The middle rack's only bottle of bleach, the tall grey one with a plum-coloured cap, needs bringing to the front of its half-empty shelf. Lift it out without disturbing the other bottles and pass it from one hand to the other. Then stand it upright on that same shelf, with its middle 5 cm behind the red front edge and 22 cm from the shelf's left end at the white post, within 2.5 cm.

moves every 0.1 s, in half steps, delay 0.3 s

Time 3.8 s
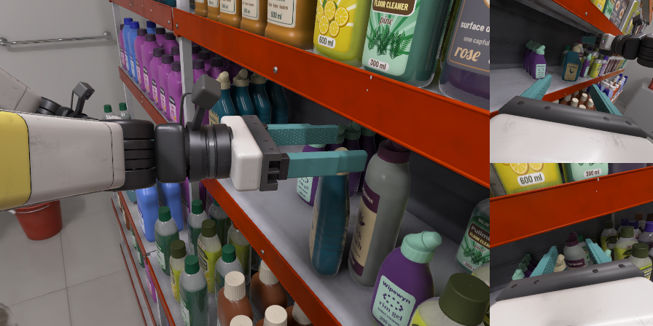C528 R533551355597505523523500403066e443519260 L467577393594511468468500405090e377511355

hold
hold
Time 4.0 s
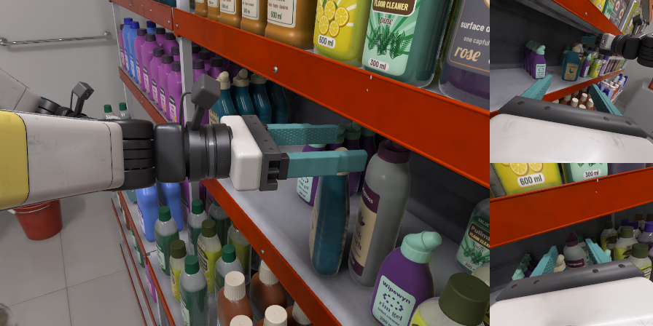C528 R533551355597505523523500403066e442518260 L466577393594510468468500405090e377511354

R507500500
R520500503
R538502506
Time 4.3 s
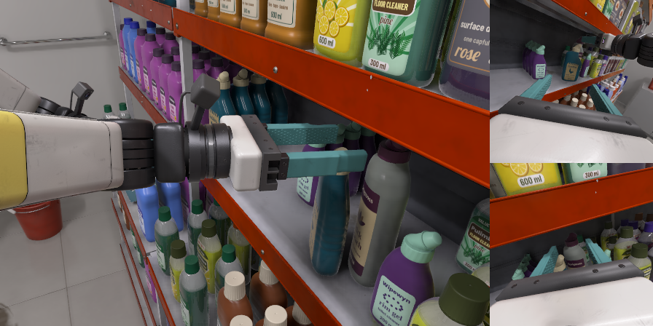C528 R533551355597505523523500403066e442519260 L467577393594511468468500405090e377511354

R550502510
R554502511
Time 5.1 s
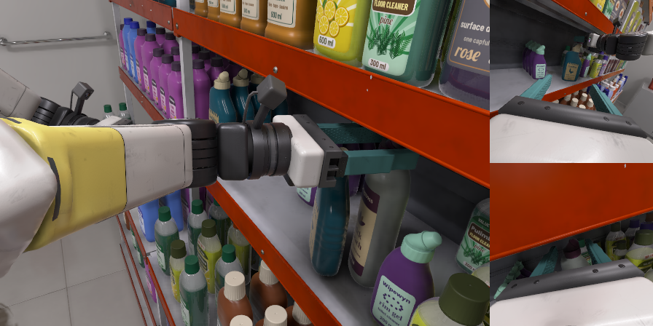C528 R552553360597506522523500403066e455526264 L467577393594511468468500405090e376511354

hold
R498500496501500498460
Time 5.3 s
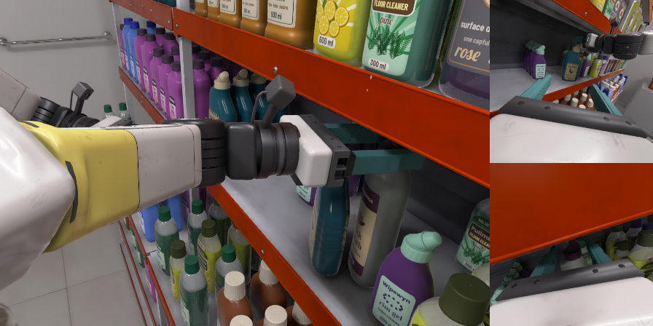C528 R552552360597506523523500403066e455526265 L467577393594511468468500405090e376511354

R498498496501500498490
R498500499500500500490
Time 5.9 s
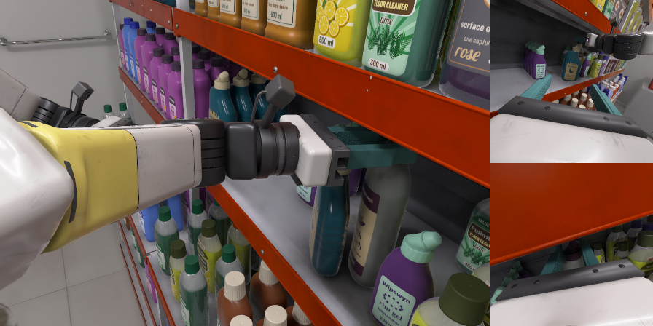C528 R552552360597505523523500403039e455526265 L467577393594511468468500405090e376511354

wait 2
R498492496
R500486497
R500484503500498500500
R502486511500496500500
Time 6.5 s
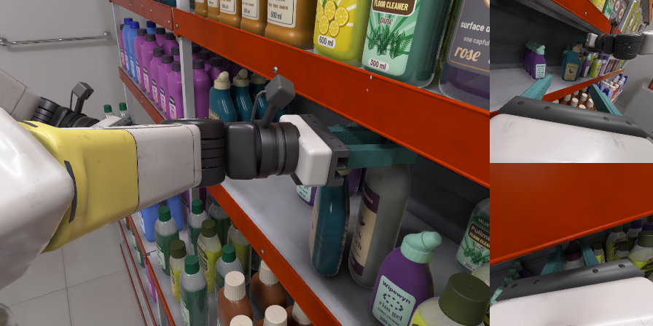C528 R552552360597505523523500403039e455526265 L467577393594511468468500405090e377511354

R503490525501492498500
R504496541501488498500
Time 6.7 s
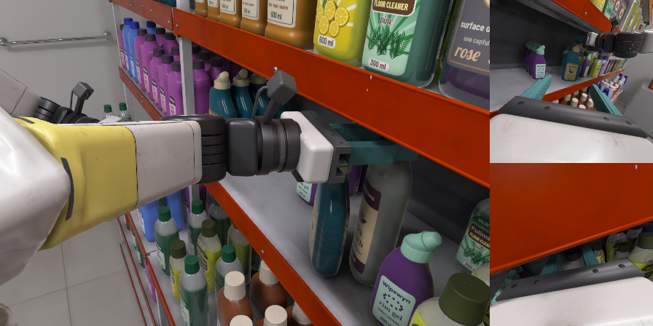C528 R553551360597506523523500403039e455526265 L467577393594511468468500405090e376511354

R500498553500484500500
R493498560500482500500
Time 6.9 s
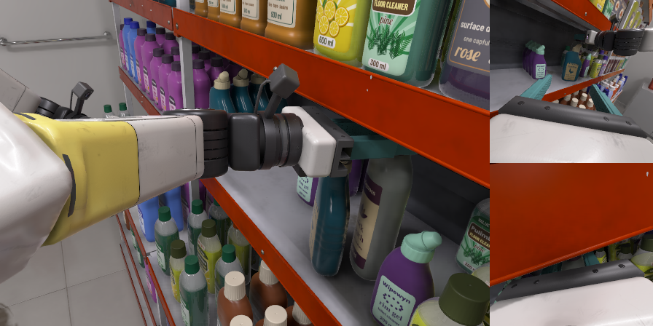C528 R553549364596505527527500404040e456527265 L467577393594511468468500405090e376511354

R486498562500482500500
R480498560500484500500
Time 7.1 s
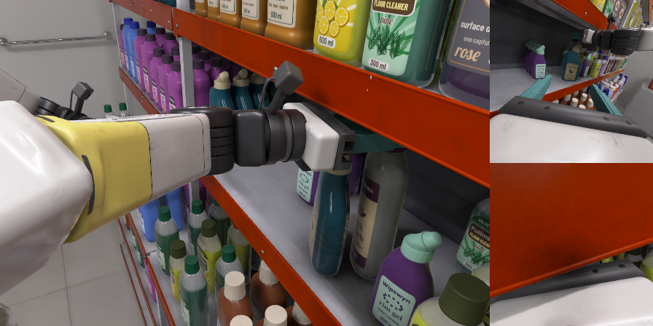C528 R554550369595505531531500405040e458528267 L467577393594511468468500405090e376511354

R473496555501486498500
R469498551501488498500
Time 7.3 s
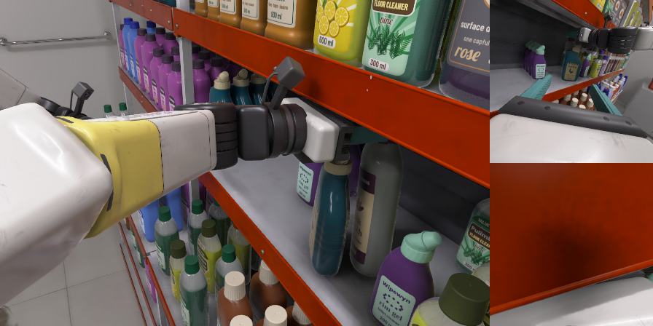C528 R552550377593506537538500407040e459530269 L467577393594511468468500405090e376511354

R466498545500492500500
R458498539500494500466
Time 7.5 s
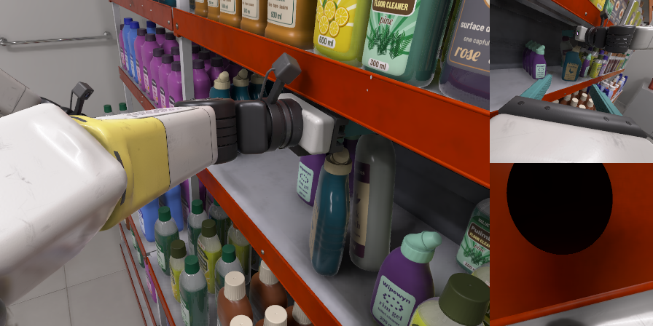C528 R550550383590505542542500409040e460531272 L467577393594511468468500405090e376511354

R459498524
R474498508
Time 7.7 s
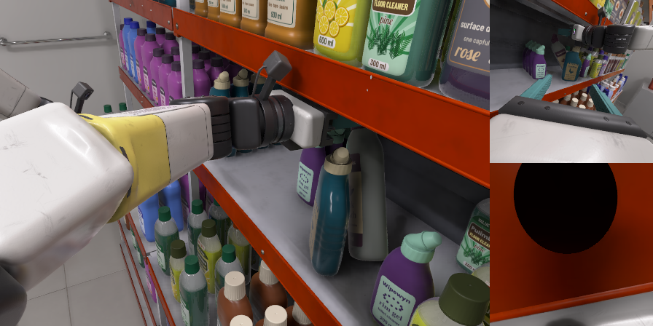C528 R546549389589505545545500411029e460531274 L467577393594511468468500405090e376511354

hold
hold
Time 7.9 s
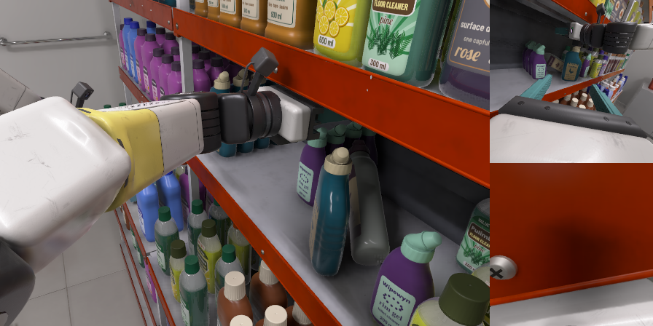C528 R541549392588505547547500412029e460531276 L466577393594510468468500405090e376511354

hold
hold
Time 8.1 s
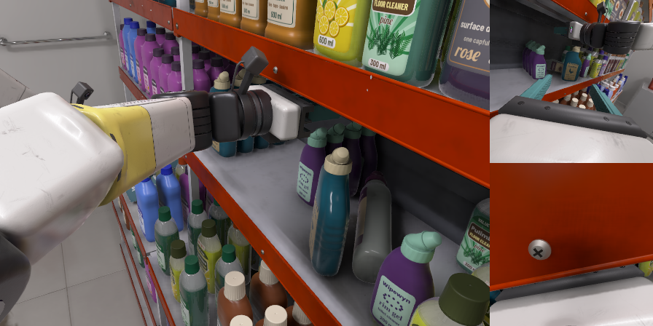C528 R541550392588505546547500412015e459531276 L467577393594510468468500405090e376511354

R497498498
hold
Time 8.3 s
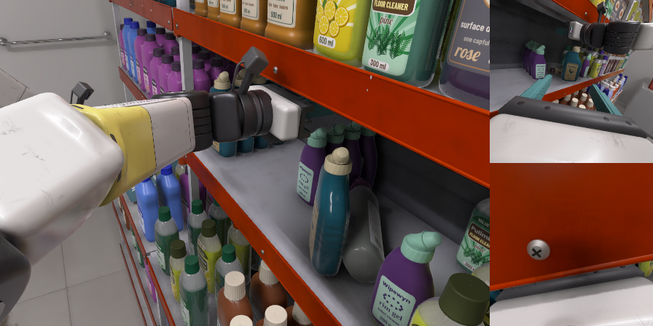C528 R541550392588505547547500412000e459531276 L467577393594511468468500405090e376511354

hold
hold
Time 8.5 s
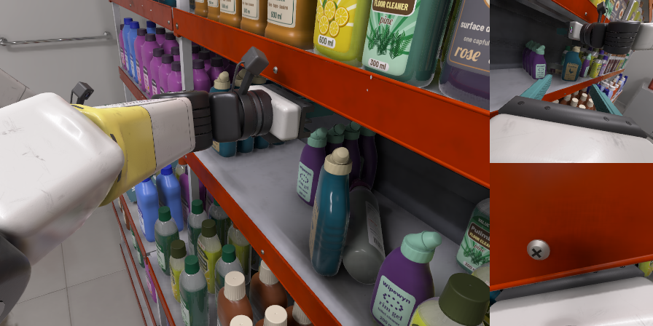C528 R541549392588505547547500412000e459531276 L467577393594511468468500405090e376511354

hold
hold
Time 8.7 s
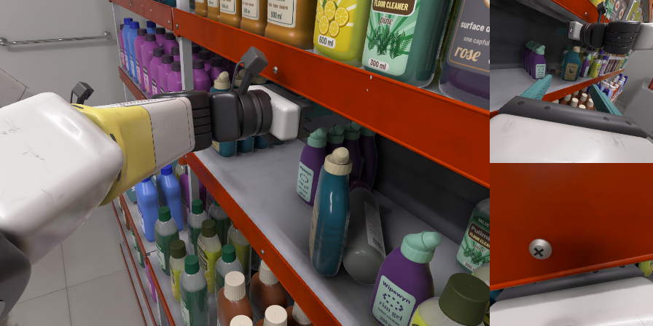C528 R541550392588505546547500412000e459531276 L467577393594511468468500405090e376511354

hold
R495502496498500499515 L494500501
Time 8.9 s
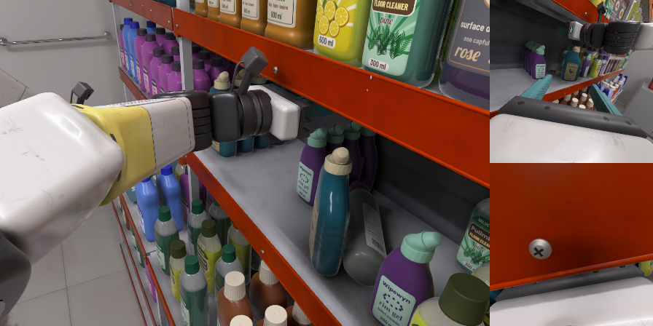C528 R541550392588505546547500412000e459531276 L467577393594511468468500405090e376511354

R491510498495500496540 L488502506
R483518502489500494540 L480506513500500497500
R478528503482500491540 L476510519498500496500
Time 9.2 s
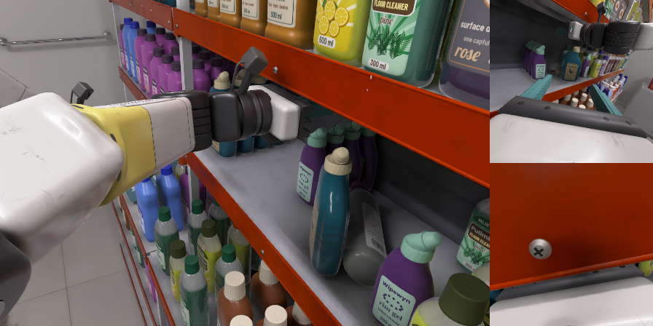C528 R541550392588505546547500411000e459531276 L466577393594510468468500405090e377511354

R473532502474498491540 L470512523498500496500
R473536502469498491540 L468514523499500494500
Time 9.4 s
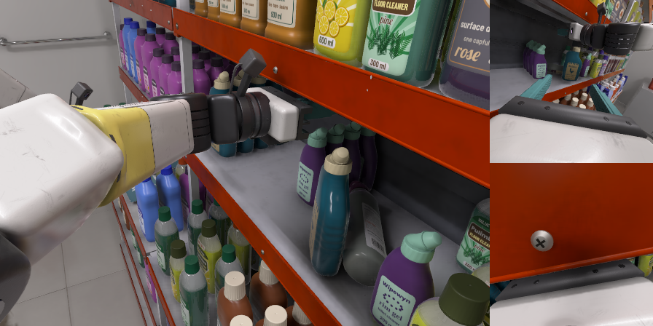C528 R539552393588505546547495412000e459531277 L464578395594510468468500405090e378511356

R473534502466500492527 L468514523
R476532502465500493500 L469514524498500496500
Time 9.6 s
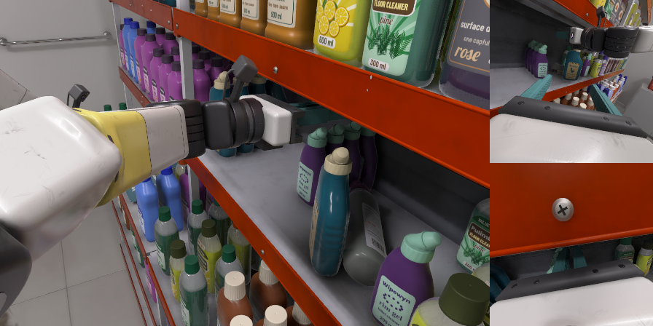C528 R537555393589506546546487412032e458531278 L462579397594508468468500405090e380512359

R477526500464500495500 L472512521498500496500
R482526497464500498500 L476508519
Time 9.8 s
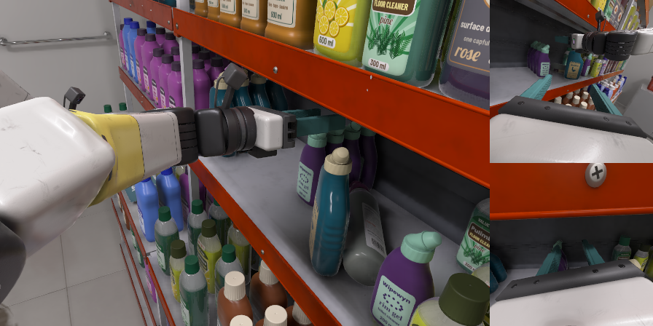C528 R534559394588508546546475415068e457530280 L458581400594507468468500405090e382513363

R486526499463500499500 L483504512500500497500
R488526499463502499500 L492502504
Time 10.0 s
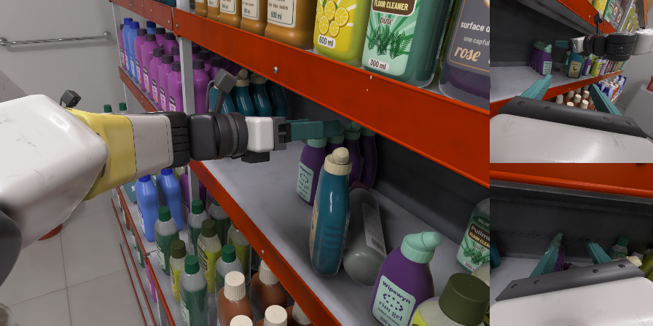C528 R532563395589512545546462420067e455529281 L455582403595505468468500405090e384514366

R490528500464502501500 L496500499
R494530498463502502500 L497500498
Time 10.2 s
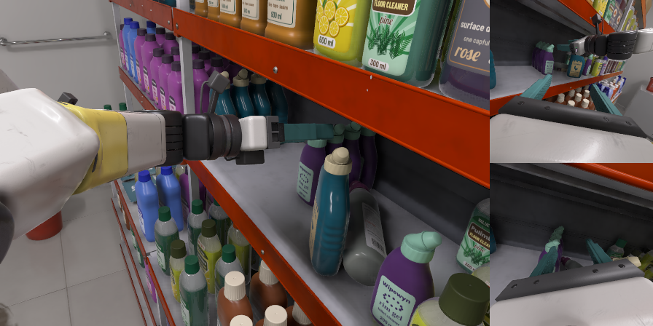C528 R530567395589519542545447428067e454529283 L453583405595504468468500405090e385515368

R497530498463502502500
R500530497463504502500
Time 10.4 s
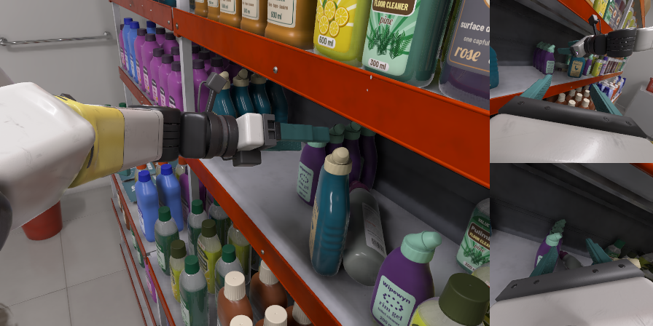C528 R529570395589525538545438436067e453529285 L452584406595504468468500405090e386515369

R502532497463504502500
R504532495465506503500
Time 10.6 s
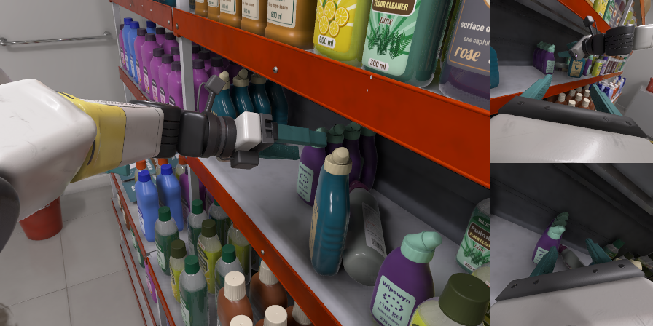C528 R529573395589529534545431443067e453530288 L452584406595504468468500405090e386515369

R509534492465508503500
R513536490464508505500
